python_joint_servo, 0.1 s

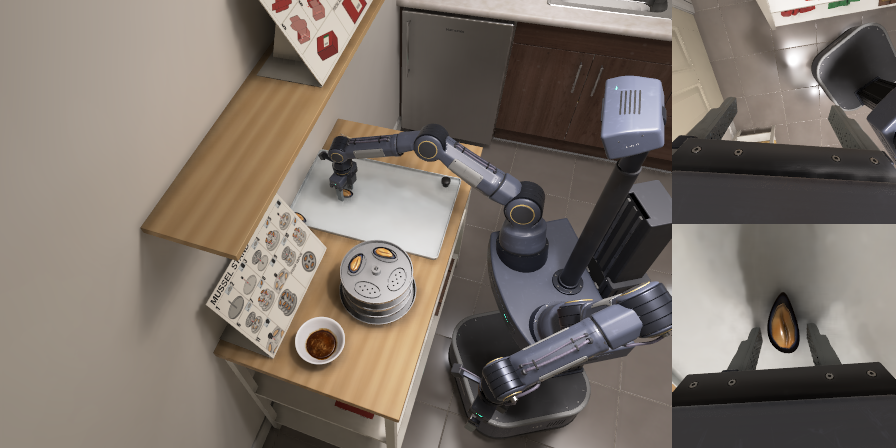R joints 29 55 -1 43 -17 73 16, 572 -527 22, 0 0 -100, -68 -73 0, 53. L joints -6 2 -21 106 -16 65 -54, 377 343 181, 6 -6 -100, -70 -71 0, 110. Torso joints 512. Base. Camera 664 682 1503, -2 -59 -81, -98 16 -10
right.servo_j([0.512, 0.961, -0.020, 0.742, -0.295, 1.270, 0.288])
right.gripper.move(0.053)
left.servo_j([-0.107, 0.041, -0.371, 1.846, -0.272, 1.129, -0.949])
left.gripper.move(0.110)
torso.move(0.512)
base.move(0.000, 0.000, 0.000)

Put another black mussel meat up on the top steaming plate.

right.servo_j([0.513, 0.963, -0.021, 0.744, -0.295, 1.265, 0.288])
